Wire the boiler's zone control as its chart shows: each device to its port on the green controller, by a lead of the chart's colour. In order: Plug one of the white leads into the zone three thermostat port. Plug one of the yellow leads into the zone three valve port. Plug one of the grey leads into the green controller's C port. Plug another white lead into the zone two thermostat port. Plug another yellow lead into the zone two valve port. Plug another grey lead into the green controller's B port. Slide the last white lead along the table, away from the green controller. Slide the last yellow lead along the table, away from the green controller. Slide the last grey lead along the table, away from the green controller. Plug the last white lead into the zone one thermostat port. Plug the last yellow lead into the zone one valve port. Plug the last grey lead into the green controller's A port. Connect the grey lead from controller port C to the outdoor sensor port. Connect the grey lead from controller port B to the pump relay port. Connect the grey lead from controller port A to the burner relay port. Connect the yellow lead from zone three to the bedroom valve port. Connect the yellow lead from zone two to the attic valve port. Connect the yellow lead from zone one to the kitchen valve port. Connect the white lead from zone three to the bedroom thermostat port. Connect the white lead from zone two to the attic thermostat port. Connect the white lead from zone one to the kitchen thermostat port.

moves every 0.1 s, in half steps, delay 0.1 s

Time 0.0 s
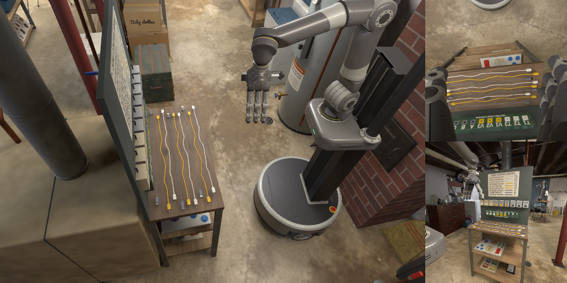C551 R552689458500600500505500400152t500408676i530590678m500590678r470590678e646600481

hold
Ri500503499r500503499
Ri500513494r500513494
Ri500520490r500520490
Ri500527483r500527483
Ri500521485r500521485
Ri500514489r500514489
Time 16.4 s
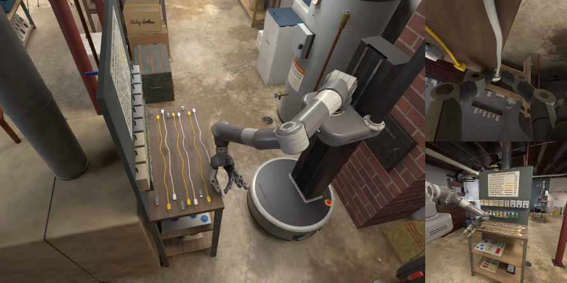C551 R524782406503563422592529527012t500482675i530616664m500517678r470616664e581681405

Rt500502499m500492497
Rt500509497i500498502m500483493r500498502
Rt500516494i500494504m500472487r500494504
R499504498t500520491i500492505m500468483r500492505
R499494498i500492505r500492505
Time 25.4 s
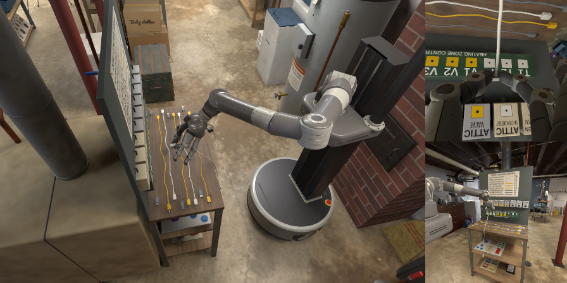C551 R469734436435571474531494405008t500483676i530594676m500515677r470594676e593663397

R459514486501504502500e485524506
R475506490
R488500493t500518492m500472486
Rt500512495i500498501m500480491r500498501
Rt500508497m500486494
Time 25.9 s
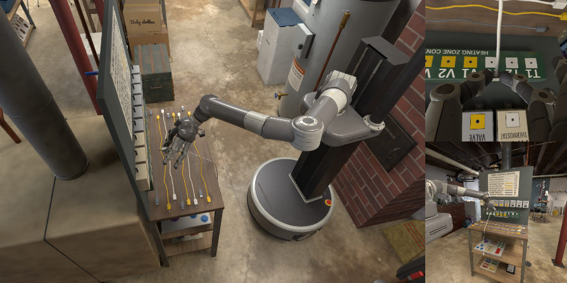C551 R460737434434571476528494404009t500483676i530594676m500515677r470594676e589668399

Ri500499500r500499500
Ri500501500
R500500500i500501499r500501499
R498504501
R494512500499502502500
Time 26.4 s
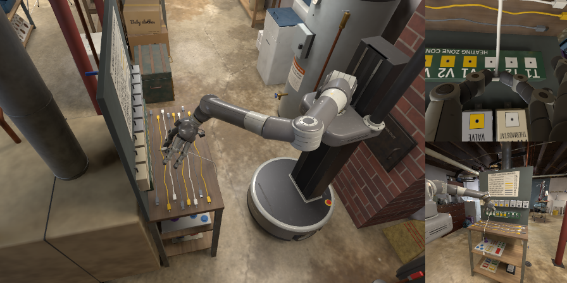C551 R460737434434571476528494404009t500482676i530593677m500515677r470593677e589668399

R487526499
R481542497499500502500
R473550499499500502500e480540512
R470550498497500505500t500510496i500501500m500485493r500501500e477544515
R474540495e482536511
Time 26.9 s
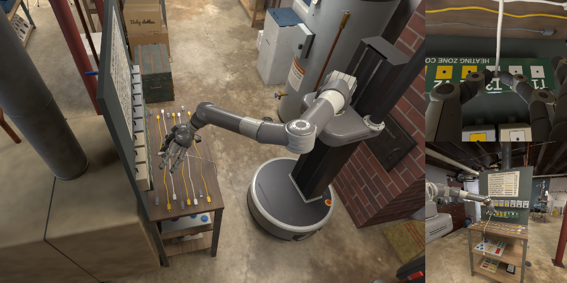C551 R455747433432569476528493404009t500482676i530594676m500515677r470594676e586675401

R479522498t500512495m500481492
R485508498
Rt500509497i500499500m500486495r500499500
R498500501
hold
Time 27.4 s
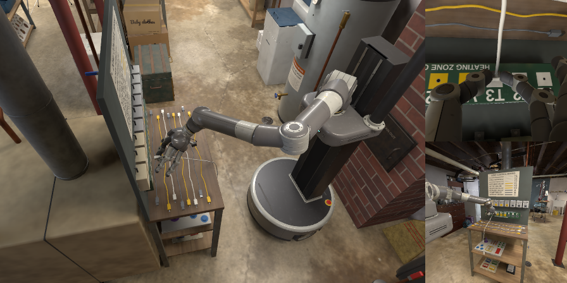C551 R451752432431568475528493404010t500482676i530594676m500515677r470594676e582680404

Ri500501500m500485494
hold
R496498499
R491498498
R489500497
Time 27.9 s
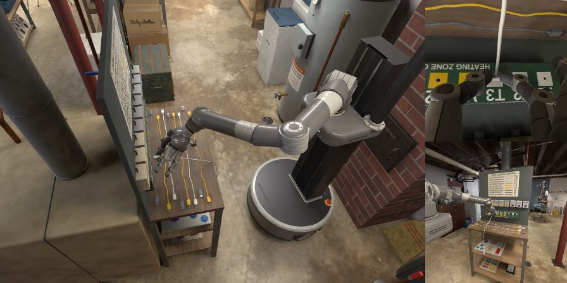C551 R450752432431568475528493404010t500482676i530595676m500515677r470594676e582680404

R486500495
R482500495t500511496m500483493r500501500
R478500494t500513495m500480491
R478500494t500515493m500477489
R480500495t500517493m500474488
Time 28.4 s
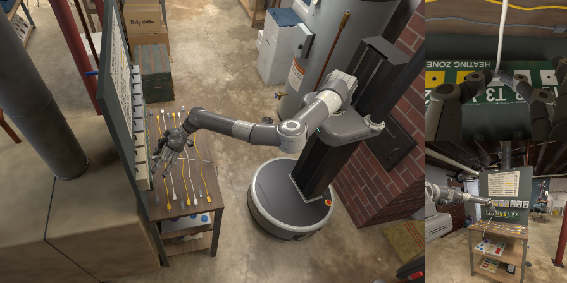C551 R446752431431568475528493404009t500483676i530595676m500515677r470595676e580680406

Rt500519492m500471486
Rt500520491m500469485
Rm500470485
hold
R493500496
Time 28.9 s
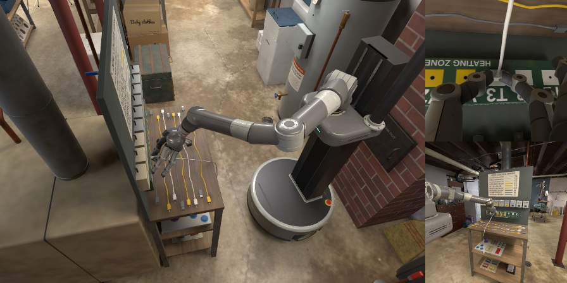C551 R445752432432568473531494405005t500485675i530595676m500513677r470597675e578681407

R501500498
R508500500
hold
hold
R504500499
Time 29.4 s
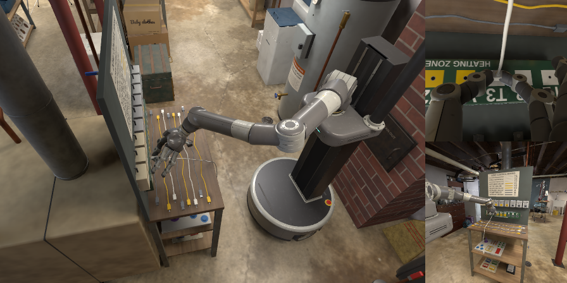C551 R446752432431568474529493405006t500485675i530595676m500514677r470596676e579680406

hold
R499500498500500500500
R493500498
R486500495e493512506
R484500494t500518492m500469483e495508505
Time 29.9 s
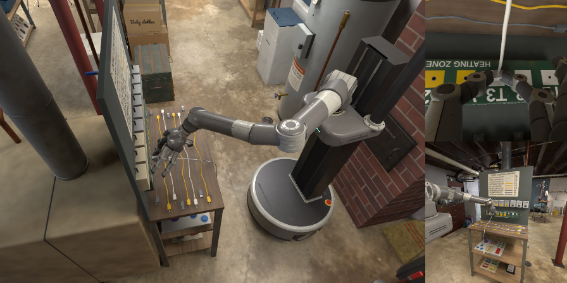C551 R446752432431568475529493404006t500485674i530595676m500515678r470595676e579680406

R479500493e490506509
hold
hold
hold
hold
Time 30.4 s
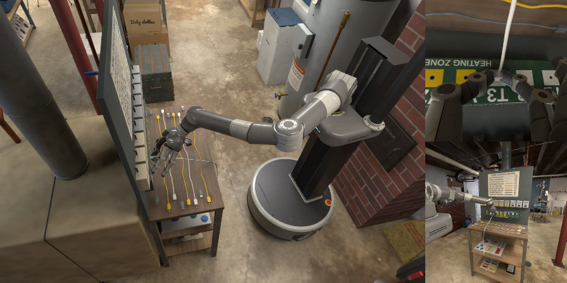C551 R445752432432568473532494405005t500486674i530595676m500514677r470597675e578682408

R496498493t500514494m500475488
R503498495t500505498m500490496r500499500
R503498495t500499500m500501500r500501500
Rt500498500m500501500r500501500
Rt500498499m500502499
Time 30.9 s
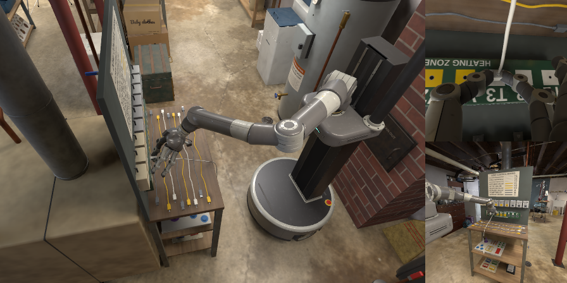C551 R445752431431567473531493405009t500484675i530595676m500517678r470597675e578681407

R501500498t500498499m500502499
R510500499501504498500
R521500500503504495500t500499500
R523500502
R519500503501502496500
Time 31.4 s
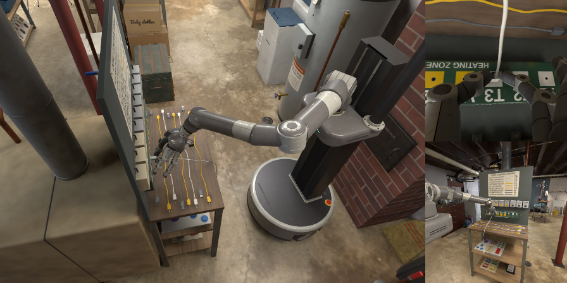C551 R449752431432569475529494404015t500481674i530595676m500519677r470598675e581680405

R511500501i500502499r500501499
Rt500499501i500515492m500501501r500514492
Rt500498501i500520489r500518489
Rt500501501i500526483m500497500r500524484
Rt500503501m500495500
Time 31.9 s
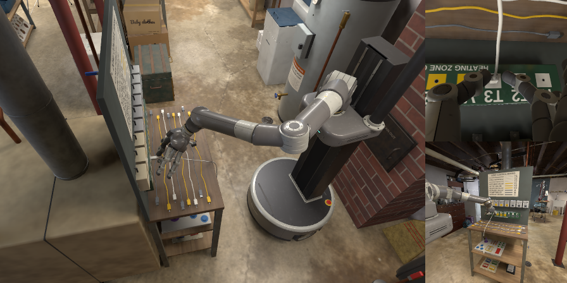C551 R451752432433570476528493404017t500480675i530611668m500520678r470612667e582679404

Rm500495500
Rt500504500m500495500
Rt500505500m500495500
Rt500505500m500495500
Rt500504500m500495500
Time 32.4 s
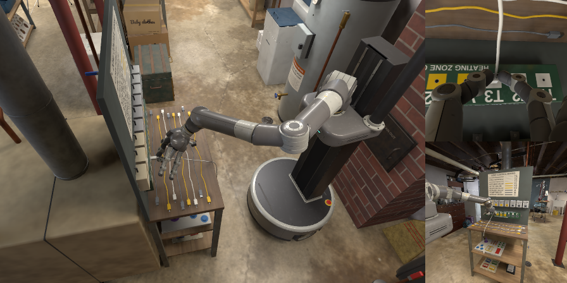C551 R451752432433570476528493404004t500485676i530624657m500512678r470624657e582679404

Rt500505500m500495500
Rt500505500m500494500
R500500500t500506499m500493499
Rt500507497i500499500m500490496r500499501
Rt500516493i500496504m500477489r500495504
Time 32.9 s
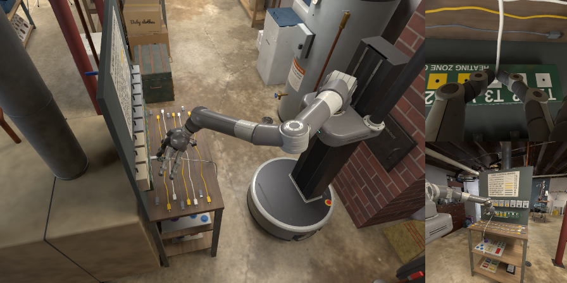C551 R451752432433570476528493404001t500486677i530624657m500510680r470625657e582679404

Rt500523489i500493506m500468482r500493506
Rt500517492i500492506m500475487r500492506
Rt500514494i500492506m500481491r500492506
R491500498i500492506r500492506
R484500496i500492505r500492505
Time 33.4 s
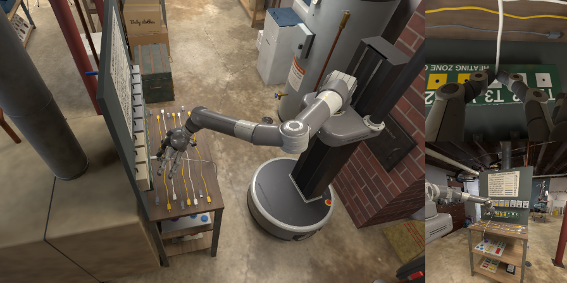C551 R451752432433570476528494404000t500487677i530614665m500509679r470614665e582679404

R480500495t500516493i500492505m500477489r500492505
R477500492t500518492i500492505m500474487r500492505
R477500492501500502500t500519491i500492505m500471485r500492505
Rt500521490i500492504m500468483r500492505
Rt500523488m500465480r500494503
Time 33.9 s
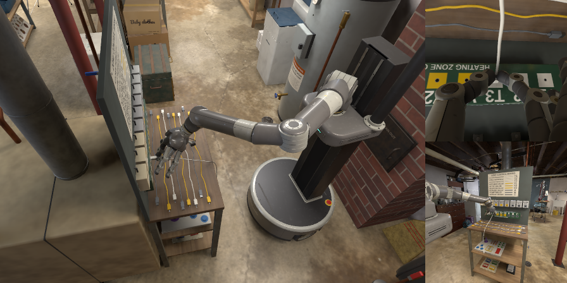C551 R450752432434571477528494404000t500487676i530602673m500510679r470602673e581679405

Rt500524488i500496502m500464479
R479500493i500497501m500464480r500499500
R488500495t500515492i500505497m500475487r500507496e498508501
R497500497t500500497i500517490m500496495r500517490e505506495
R499502498t500489499i500522487m500511499r500520487e503502497
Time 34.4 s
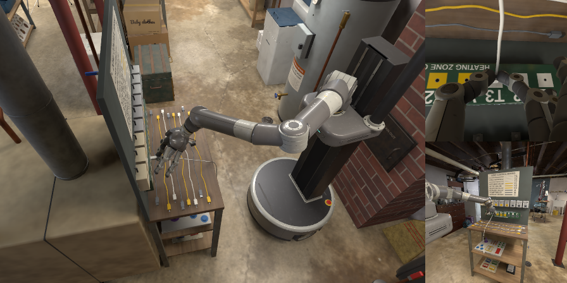C551 R450752432433571476528494404000t500487676i530599674m500510679r470601673e581679405

R502500499t500488500i500517489m500513500r500518488e503502497
Rt500487501i500513490m500514501r500513490
R502500501t500494501m500506501
Rt500498500
R505498503t500501500m500499500
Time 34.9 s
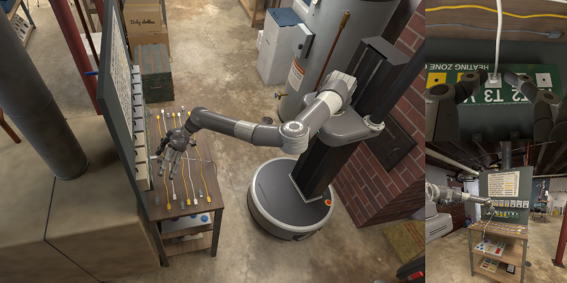C551 R450752432433570476528494404026t500474676i530624658m500523678r470625657e582680404

R515484508
R528468517
R536456534
R538452548e509462495
R532460541e506470498
